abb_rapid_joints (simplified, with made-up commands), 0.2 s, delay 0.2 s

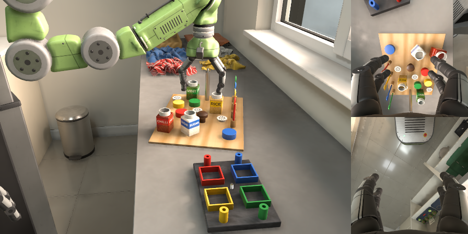R joints -23 -43 95 65 73 -162 6, 383 -68 137, 0 0 -100, 0 100 0, 126, tips 18 -74 147, 18 74 147, -18 74 147, -18 -74 147. L joints 65 -11 92 37 75 -165 49, 265 583 180, 0 0 -100, -79 -62 0, 89, tips 18 53 147, 18 -52 147, -18 -53 147, -18 52 147. Torso joints 741. Base. Camera 870 -15 508, -69 56 -46, 64 77 -2
T_ROB_R: MoveAbsJ [-23.0,-42.8,95.2,65.3,72.6,-162.2,5.6], v10, fine, tool0;
T_ROB_R: g_MoveTo 126.1;
T_ROB_R: Set_thumb [18.4,-73.8,146.7];
T_ROB_R: Set_index [18.4,73.6,146.7];
T_ROB_R: Set_middle [-18.4,73.6,146.7];
T_ROB_R: Set_ring [-18.4,-73.6,146.7];
T_ROB_L: MoveAbsJ [64.5,-10.8,91.5,37.4,75.3,-165.0,49.0], v10, fine, tool0;
T_ROB_L: g_MoveTo 89.0;
T_ROB_L: Set_thumb [18.4,52.6,147.0];
T_ROB_L: Set_index [18.4,-52.5,147.0];
T_ROB_L: Set_middle [-18.4,-52.5,147.0];
T_ROB_L: Set_ring [-18.4,52.5,147.0];
Set_torso [740.6];
Set_base [0.0,0.0,0.0];

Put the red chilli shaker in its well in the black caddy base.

T_ROB_R: MoveAbsJ [-23.0,-42.9,95.2,65.4,72.6,-162.2,5.6], v10, fine, tool0;
T_ROB_L: MoveAbsJ [66.9,-20.7,96.5,41.6,71.3,-160.5,57.4], v200, fine, tool0;
T_ROB_L: g_MoveTo 76.7;
T_ROB_L: Set_thumb [18.4,43.5,147.0];
T_ROB_L: Set_index [18.4,-45.5,147.0];
T_ROB_L: Set_middle [-18.4,-45.6,147.0];
T_ROB_L: Set_ring [-18.4,45.5,147.0];
Set_base [0.1,-0.1,0.0];
